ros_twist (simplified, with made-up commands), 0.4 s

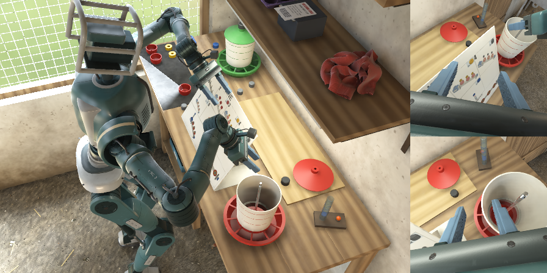R 449 -317 248, 61 -25 -75, -31 -95 7, 45. L 406 -53 320, 46 -64 -62, -81 -58 0, 68. Base. Camera 51 -1108 1346, 18 64 -75, 97 -25 2

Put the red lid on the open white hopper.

right_twist: {linear: {x: 0.205, y: 0.025, z: 0.074}, angular: {x: 0.01, y: -0.47, z: 0.38}}
right_gripper: {position: 0.050}
left_twist: {linear: {x: 0.000, y: 0.000, z: 0.000}, angular: {x: 0.00, y: 0.00, z: 0.00}}
left_gripper: {position: 0.068}
cmd_vel: {linear: {x: 0.000, y: 0.000}, angular: {z: 0.000}}
